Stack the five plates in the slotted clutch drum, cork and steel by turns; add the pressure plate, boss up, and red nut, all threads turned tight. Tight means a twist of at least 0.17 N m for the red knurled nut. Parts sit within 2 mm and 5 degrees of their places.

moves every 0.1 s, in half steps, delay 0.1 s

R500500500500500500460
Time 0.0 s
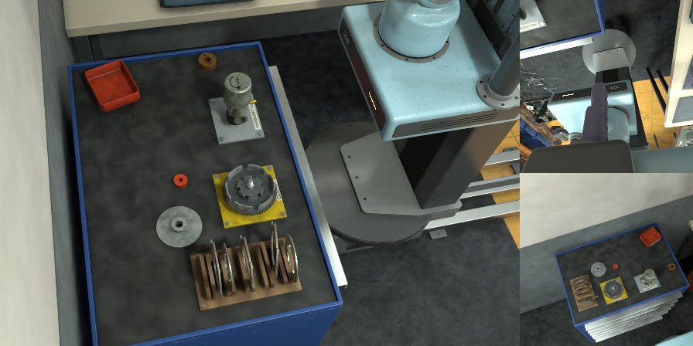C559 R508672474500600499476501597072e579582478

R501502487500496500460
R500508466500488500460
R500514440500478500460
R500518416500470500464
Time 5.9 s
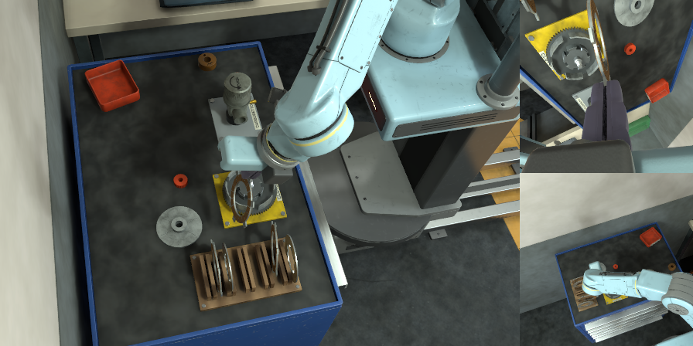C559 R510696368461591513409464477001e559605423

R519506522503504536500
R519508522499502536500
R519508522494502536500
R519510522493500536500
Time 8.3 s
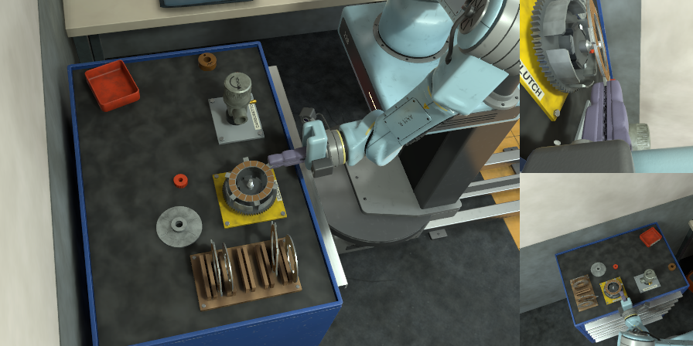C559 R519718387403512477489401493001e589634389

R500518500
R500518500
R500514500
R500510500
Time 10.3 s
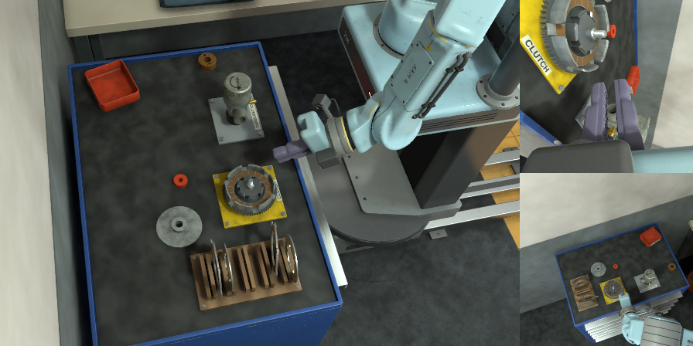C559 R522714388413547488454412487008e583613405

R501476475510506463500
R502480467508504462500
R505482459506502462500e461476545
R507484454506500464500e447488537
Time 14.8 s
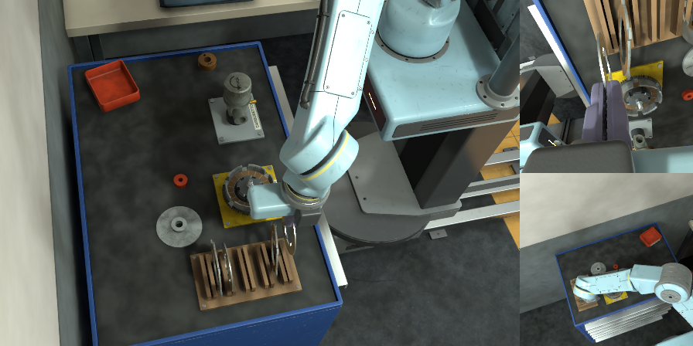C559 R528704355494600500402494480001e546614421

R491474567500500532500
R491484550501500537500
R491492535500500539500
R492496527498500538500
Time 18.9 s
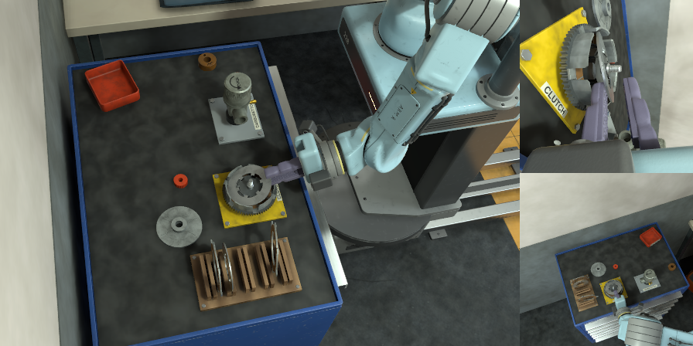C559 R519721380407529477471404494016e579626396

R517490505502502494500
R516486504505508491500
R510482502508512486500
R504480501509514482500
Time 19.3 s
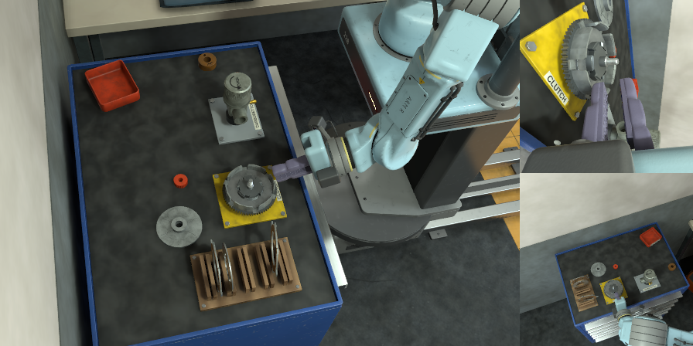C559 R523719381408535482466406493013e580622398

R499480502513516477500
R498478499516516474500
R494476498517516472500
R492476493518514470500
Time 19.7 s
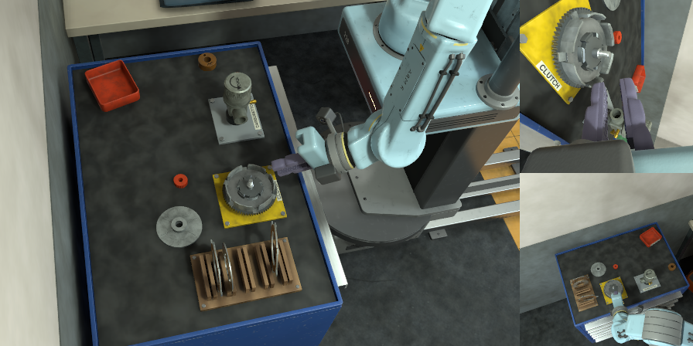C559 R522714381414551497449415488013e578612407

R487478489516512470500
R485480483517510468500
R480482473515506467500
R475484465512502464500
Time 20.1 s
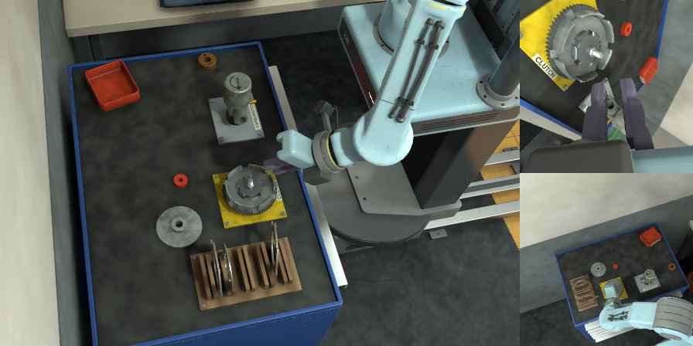C559 R520709378429570511430431483013e573607414

R470486461510500463500
R468488455506498464500
R466492450501496464500
R465494448497494463500
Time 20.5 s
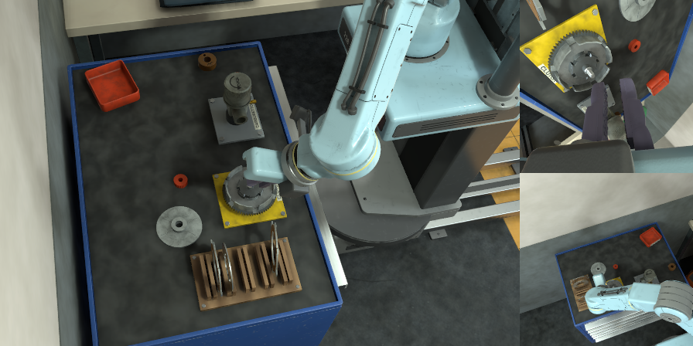C559 R513706368450585516414454480013e561608418

R465496448495494464500
R465498448492494465500
R465502448490494466500
R466504450489496468500
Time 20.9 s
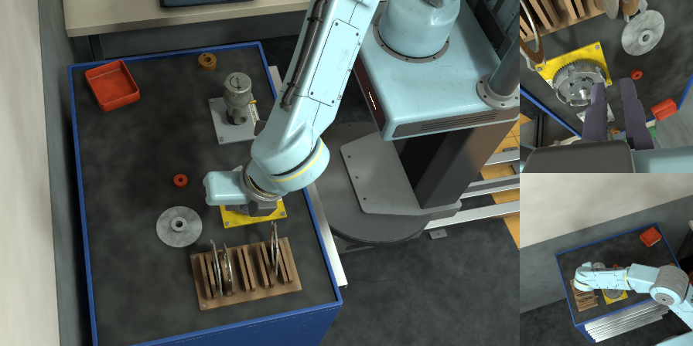C559 R506706356475596510405478477013e547617418

R471506459490498470500
R476508463490498477500
R481510471492498482500
R486510480494498487500
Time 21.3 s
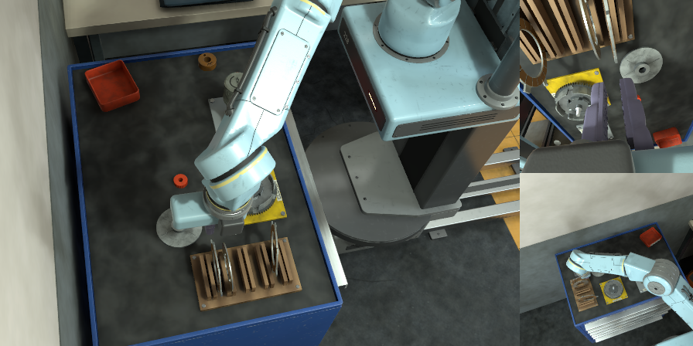C559 R500707347495600502403496476013e536629416

R492508488497500492500
hold
hold
R500500500
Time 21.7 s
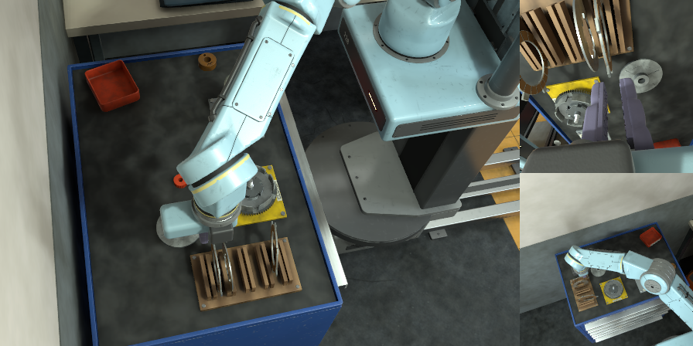C559 R499708345501600500403501476013e533634415

hold
R501506498
R501516498
R499520497497500501500
R497514497
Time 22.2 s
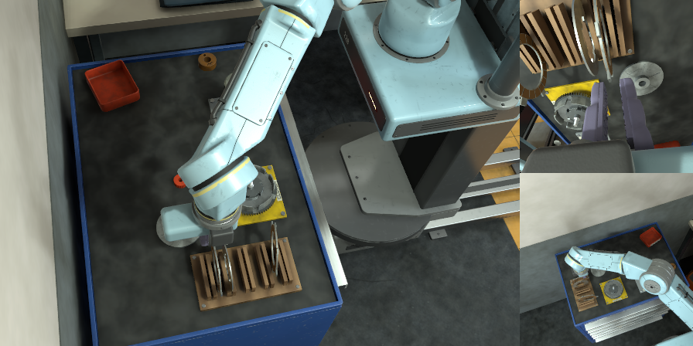C559 R499710345500600500403500476013e533635415

R496508499500500500500
hold
hold
hold
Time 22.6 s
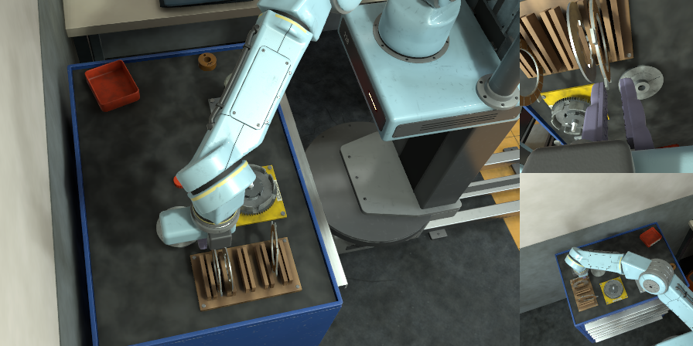C559 R498712344500600500403500476013e532636414

R500500500500500500487
hold
hold
hold
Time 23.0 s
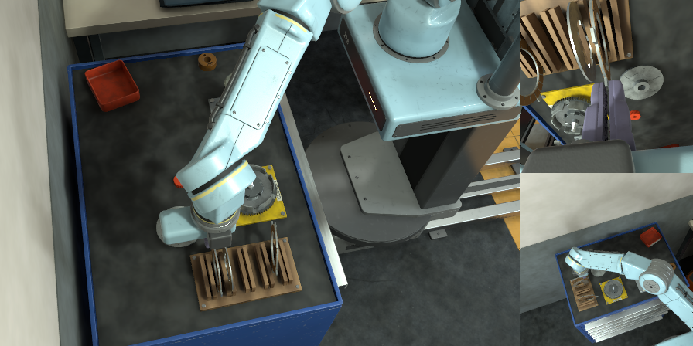C559 R498712344500600500403500476002e532636414

hold
hold
R500490500
R499472502
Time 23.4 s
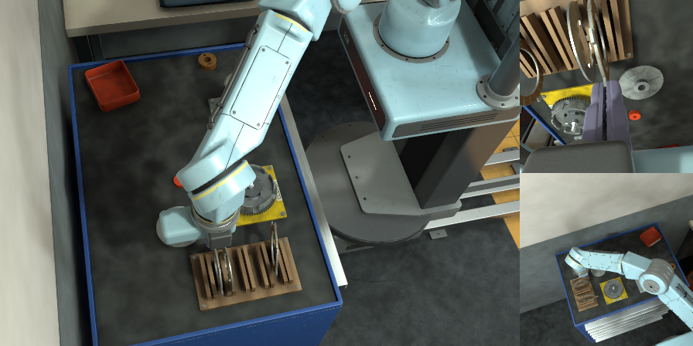C559 R498712344500600500403500476001e532636414

R497450518502500507500
R495436541503500514500
R496440561504500523500
R496462571505500530500
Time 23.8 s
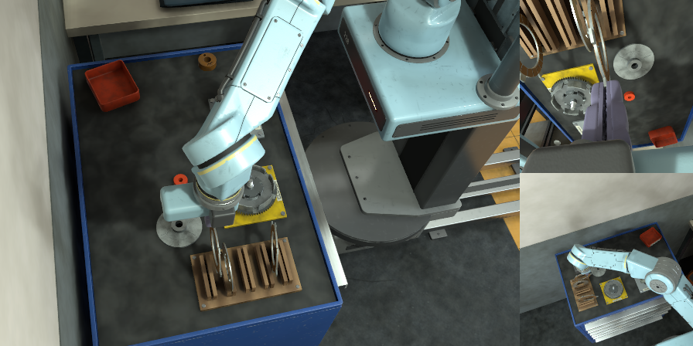C559 R497701350493600501403493476001e535628418

R504480568506500534500
R513490554506502534500
R523496541505502536500
R526500534503502536500
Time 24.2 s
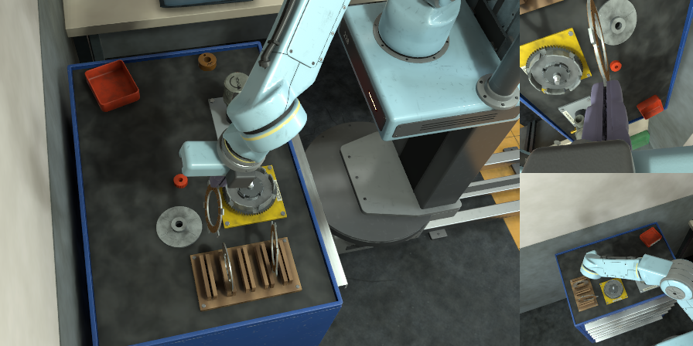C559 R499697364468594505408470476001e545612426

R526502532501504537500
R527504530499504536500e559474493
R530506527499502536500
R530508527497502535500
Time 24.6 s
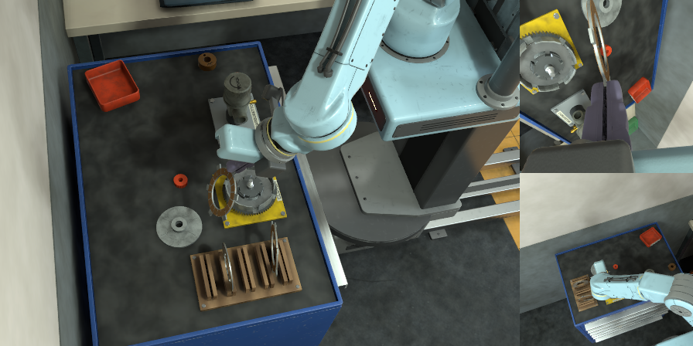C559 R504697371443582506419445478001e559604425

R531508525493500534500
R529512524493498536500
R527514524491498535500
R527518524489496534500
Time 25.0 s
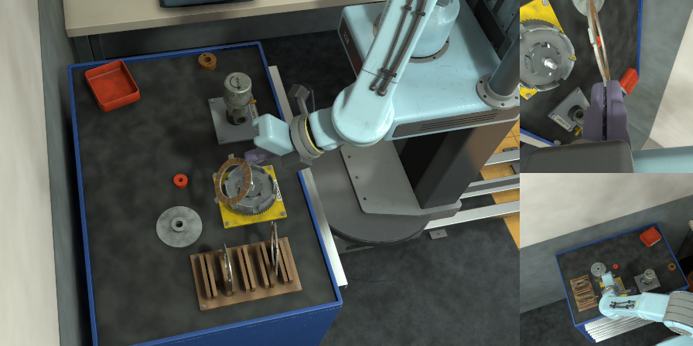C559 R511700377423564502437425481001e571602421

R522520526489494534500
R521522523490492532500
R518526520488490532500
R516530519488488532500
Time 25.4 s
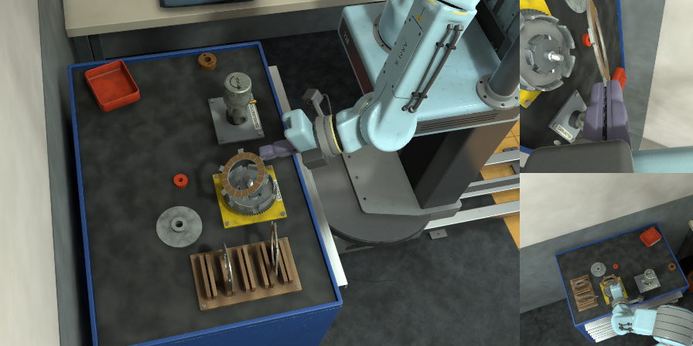C559 R516704382410543493458410485001e578606414

R514534518488488530500
R509534514490488526500
R506534511493490523500
R504534506495492517500
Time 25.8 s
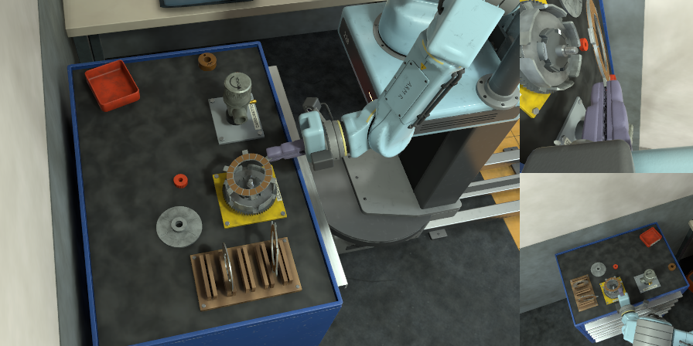C559 R518711386404522481480403490001e582618401

R502528505497494514500
R500522504498496510500
R499514502498496506500
R500506500
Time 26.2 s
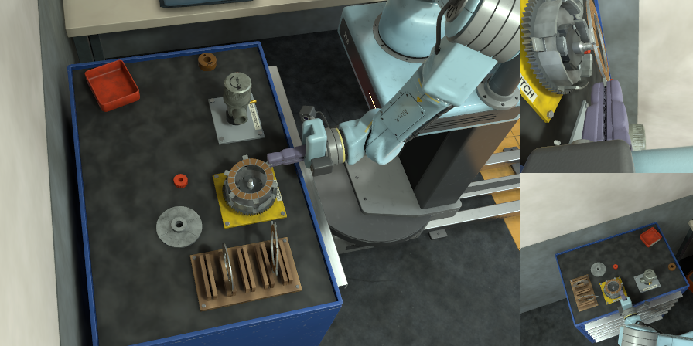C559 R519717387403512477490401492001e584631392

hold
hold
R502506501499502504500
R501514503498502506500
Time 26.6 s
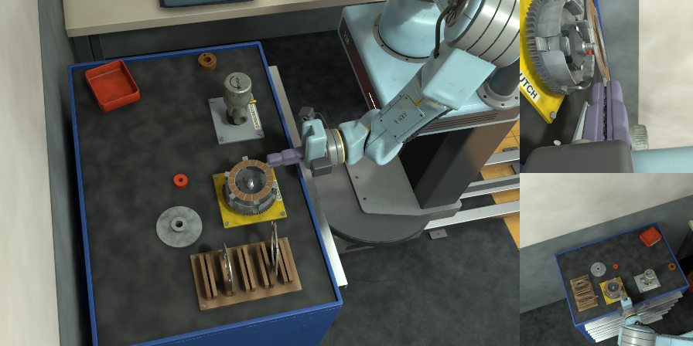C559 R519717387403511476490401493001e584632391

R502516501
R500516500
R500516500
R500514500
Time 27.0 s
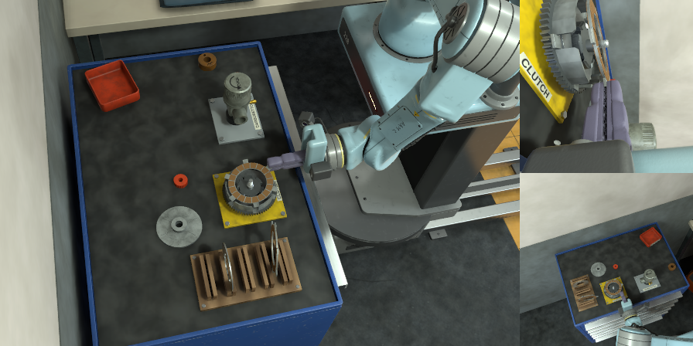C559 R519721387403509477492400494001e585637388

R500510500
R500508500
hold
R500502500
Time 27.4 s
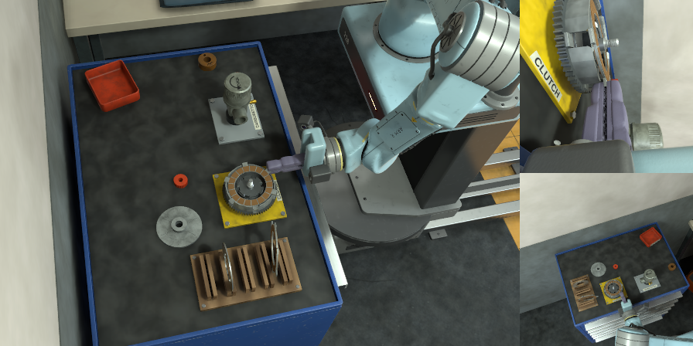C559 R519723387403509477492400494001e584639387

hold
hold
R500500500502500501510
R500500500500500500507
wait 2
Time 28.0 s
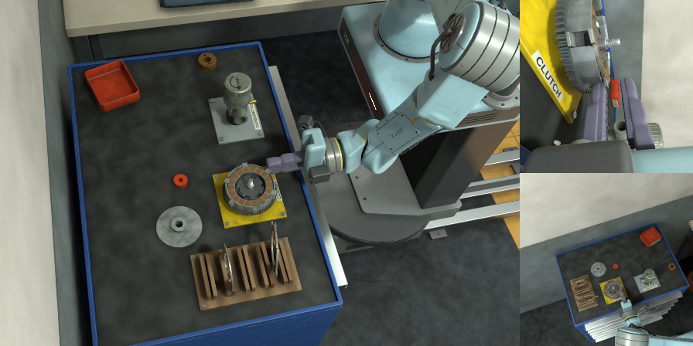C559 R519723387403509477492401493014e584640387

R502500501
R509498504
R517496505501502498500
R519492505502504494500
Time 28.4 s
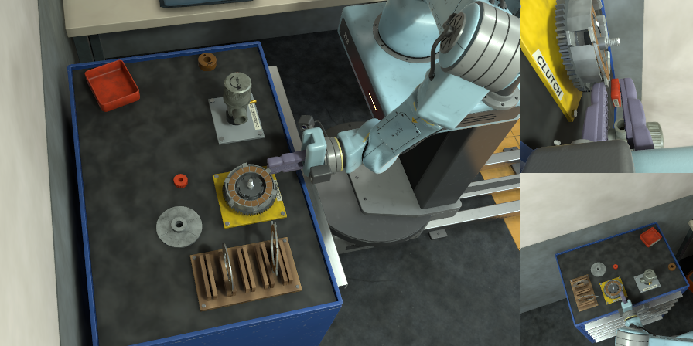C559 R520723388403509477492401494013e585639387

R514486503505506487500
R508482501505508481500
R502478501507510477500
R498474499509512471500
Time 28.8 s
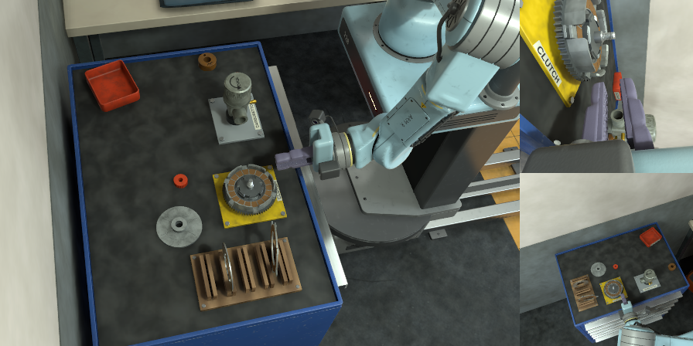C559 R523720388403518482483402491013e584631392

R494472498510514468500
R495472496510512468500
R495472492510510468500
R491474486513510466500
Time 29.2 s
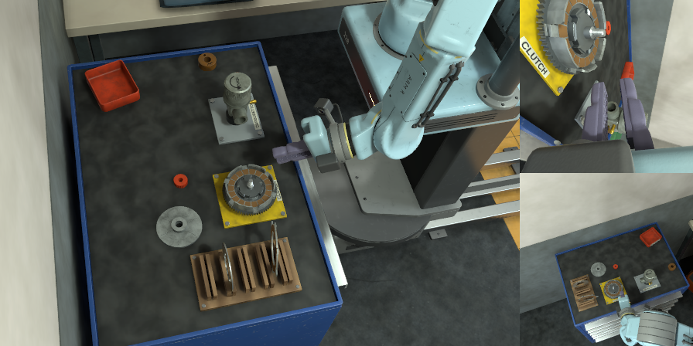C559 R522715388409541493460409487013e578614405

R487478478514508465500
R484482468511504466500
R482482463509504465500
R481484454507502464500
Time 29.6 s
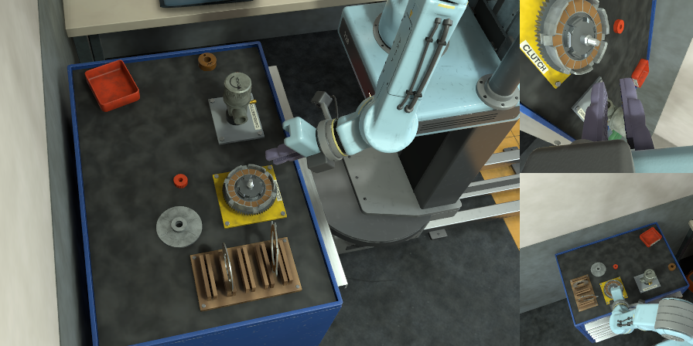C559 R520710383423563503438424481013e573605416

R479488449506500464500
R479490444504498463500
R476492439504498463500
R477496437501498464500
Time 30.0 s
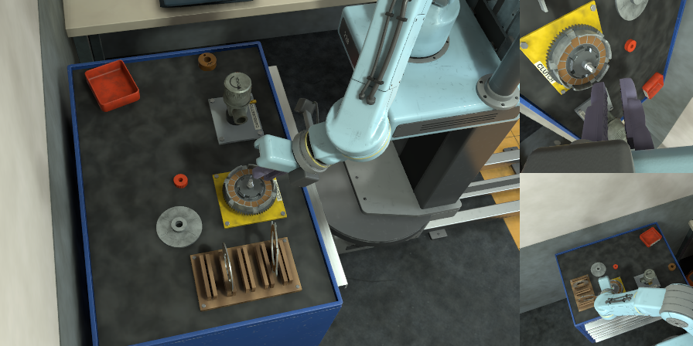C559 R516707372443582506419445479013e564605421

R477498433499496463500
R475498432497496463500
R474500434497498464500
R475504437496498466500
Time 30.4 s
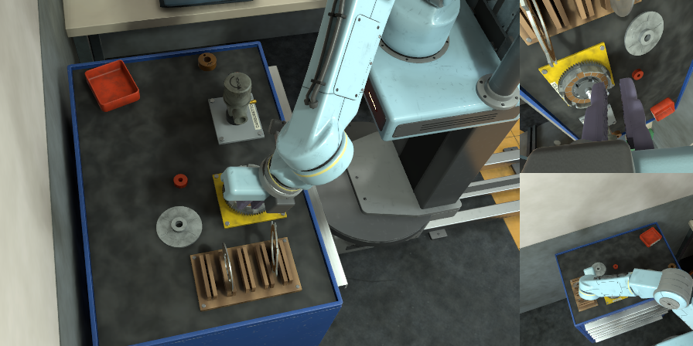C559 R511706357468594505408470477013e549614419

R478506440495498468500
R480508447494498472500
R483508455495500479500
R489508468498500484500
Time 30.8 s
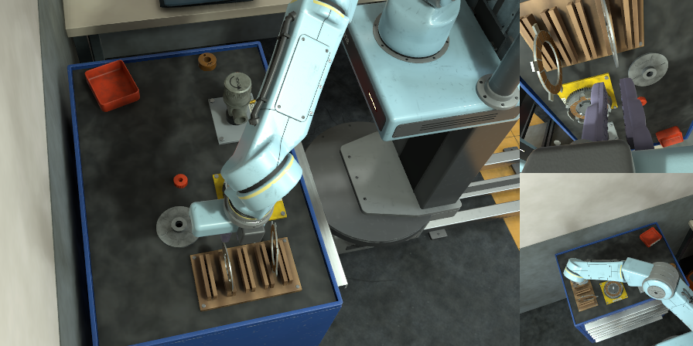C559 R506707344491600502403492476013e539628414

R493508478498500489500
R495506490
hold
hold
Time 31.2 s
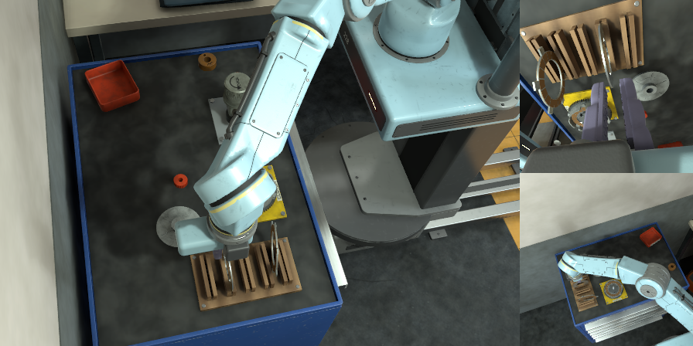C559 R504708339500600500403500476013e536637411

hold
R500510500
R500520500498498499500
R500524500
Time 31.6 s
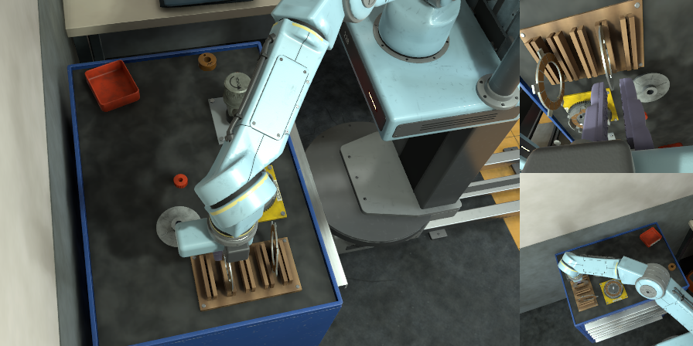C559 R504710339500600500403500476013e536637411

R499518502
R500514500
R498510499
hold
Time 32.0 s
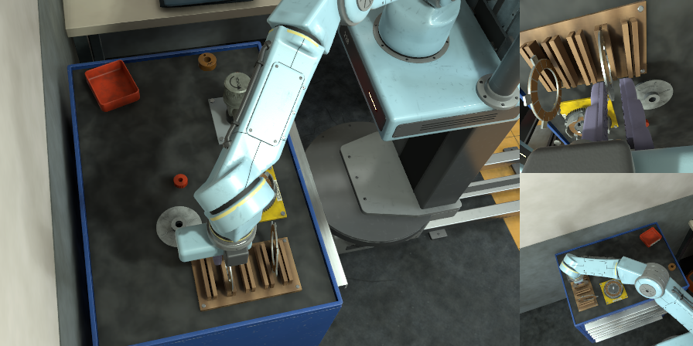C559 R504713339500600500403500476013e535638411

hold
hold
R500500500500500500487
hold
hold
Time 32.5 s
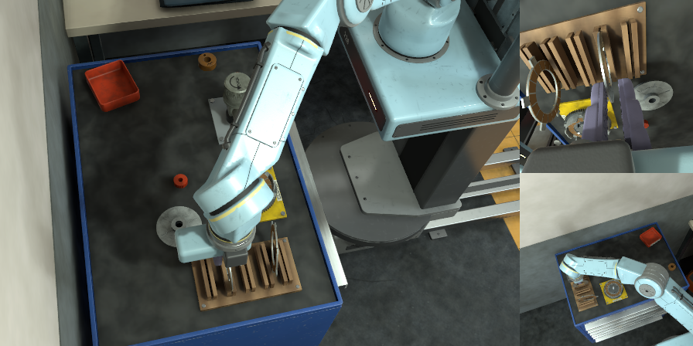C559 R504714338500600500403500476008e535639410

hold
hold
hold
R501490503
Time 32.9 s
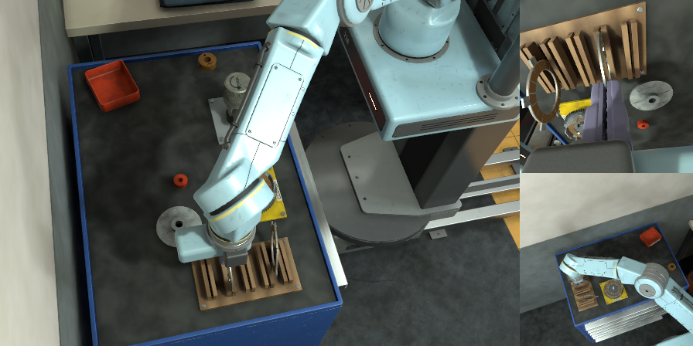C559 R504714338500600500403500476002e535639410

R500472504
R497450518500500506500
R492436542503500514500
R492442564505502521500
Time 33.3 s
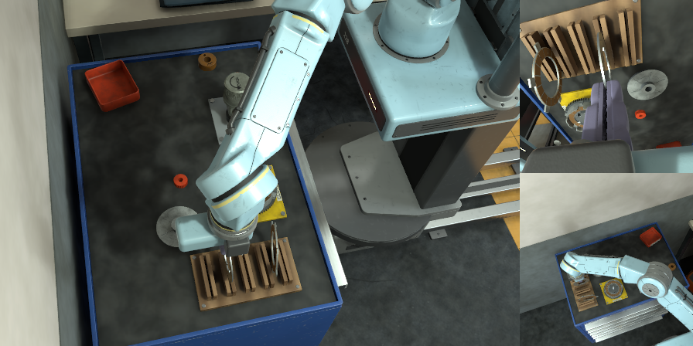C559 R503706341497600500403497476001e536634412

R495462573506502528500
R503482570506502534500
R511492556505502536500
R517496543505504536500
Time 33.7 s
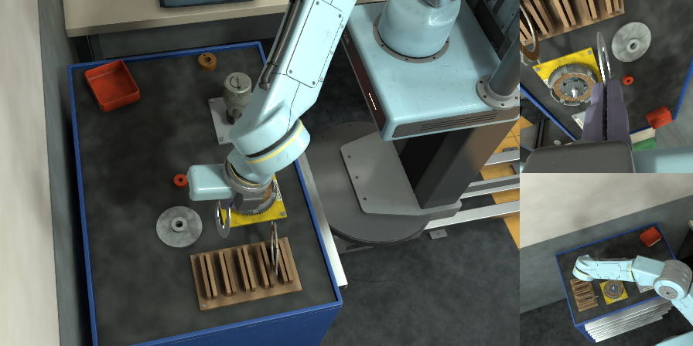C559 R503699357475597504406476477001e543616422

R520498536503504536500e556462500
R522500532501504537500e555470498
R523502530499504536500e559474491
R524504527496502537500
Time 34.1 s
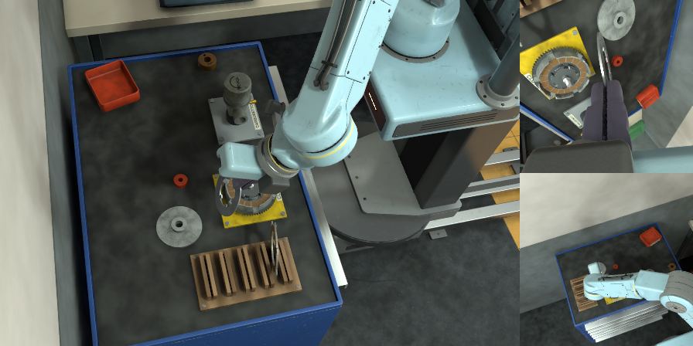C559 R507699365449586506415451479001e555608423

R525504525493500536500
R524508527491500535500
R524510527489498534500
R523512524487496534500
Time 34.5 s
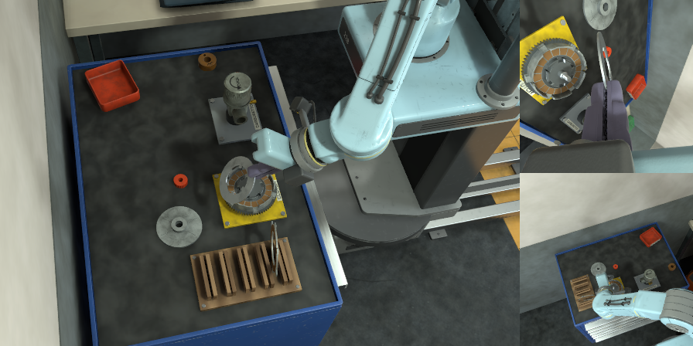C559 R512701371428569501432429483001e569604420

R520514525487494534500
R520520525487492534500
R517526522486490531500
R514528518487490529500
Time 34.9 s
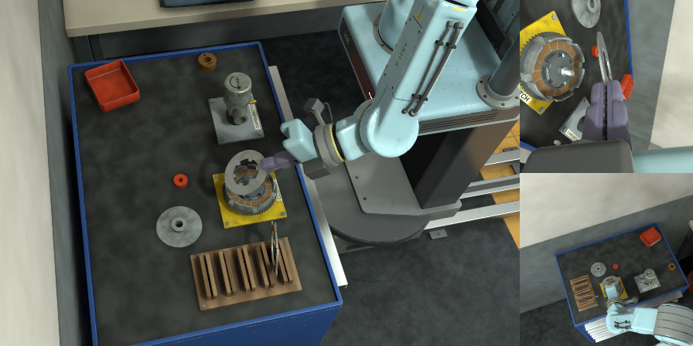C559 R517704377413549491452413488001e577606414

R511532517488490525500
R508534512489490522500
R505532508491490518500
R505528504494492515500
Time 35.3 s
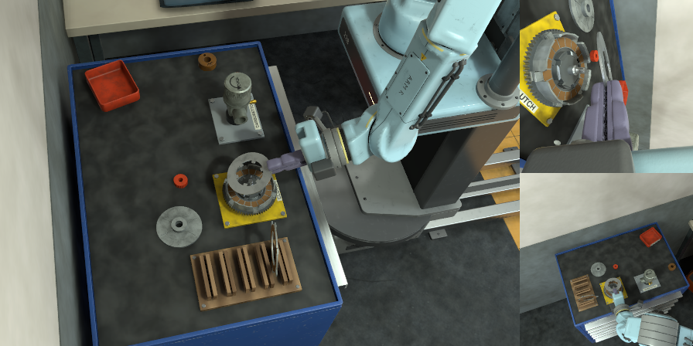C559 R519711380407531480470405493001e580615404

R501522503496496509500
R501514503498498506500
hold
hold
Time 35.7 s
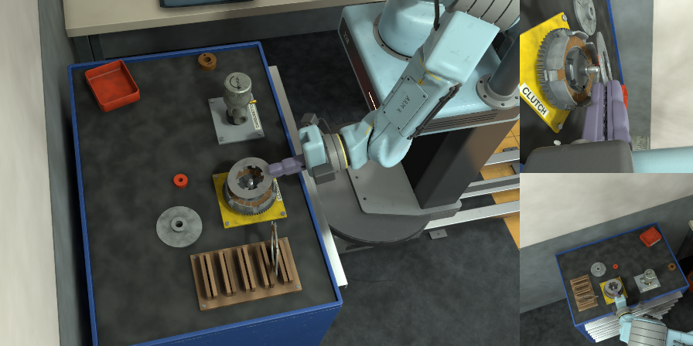C559 R519715380406524476476403495001e581623398

R498500499
hold
R500506500
R502514501499500502500
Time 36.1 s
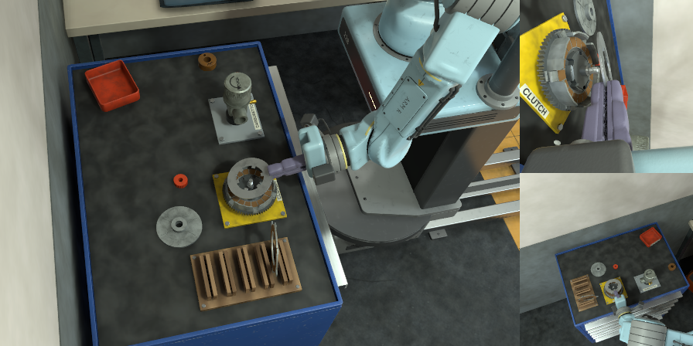C559 R519715380406524476476403495001e581623397

R502520501
R500520500499500502500
R500518500
R500514500
